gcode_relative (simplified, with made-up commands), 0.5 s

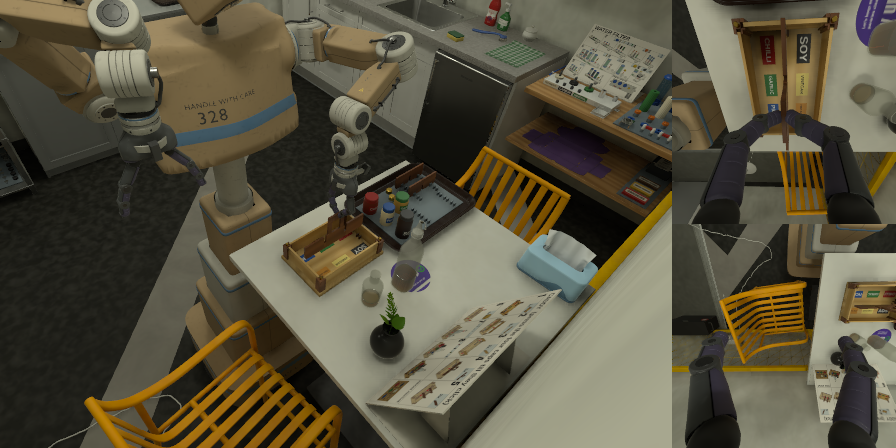R 337 -280 1406, 0 0 -100, 0 100 0, 126, tips 0 -74 146, 0 74 147. L 358 148 1134, -3 -3 -100, 100 5 -3, 0, tips 0 8 145, 0 -8 146. Base. Camera 971 -417 1947, -51 47 -72, 62 78 6

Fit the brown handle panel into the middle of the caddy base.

T2 G91 G1 X0.2 Y0.2 Z-15.2
